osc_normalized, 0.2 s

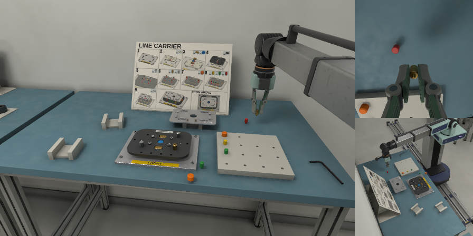R 197 -808 925, 0 0 -100, -100 4 0, 12. Base. Camera 385 -22 1279, 12 -88 -46, -99 -14 0

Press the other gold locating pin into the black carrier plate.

[0.252, 0.103, 0.042, 0.000, 0.000, 0.000, 1.00, 0.000, 0.000, 0.000]
